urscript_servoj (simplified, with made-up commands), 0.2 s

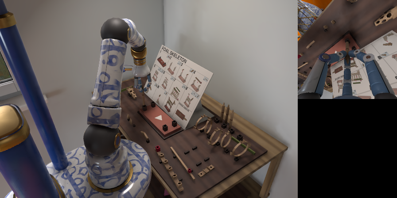R joints -36 34 5 90 -4 56 28, 452 326 176, 1 0 -100, 97 25 1, 6, tips 0 -11 146, 10 6 146, -10 6 146. Torso joints 508. Base. Camera -136 -531 833, 48 66 -57, 78 -62 -6
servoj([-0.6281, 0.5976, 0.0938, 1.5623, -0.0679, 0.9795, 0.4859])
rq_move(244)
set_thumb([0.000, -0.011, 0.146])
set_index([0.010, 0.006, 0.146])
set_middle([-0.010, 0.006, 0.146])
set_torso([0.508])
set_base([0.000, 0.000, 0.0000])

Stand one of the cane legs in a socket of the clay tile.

servoj([-0.6360, 0.6043, 0.0871, 1.5634, -0.0741, 0.9678, 0.5007])
rq_move(255)
set_thumb([0.000, 0.001, 0.140])
set_index([-0.005, -0.004, 0.136])
set_middle([0.005, -0.004, 0.136])
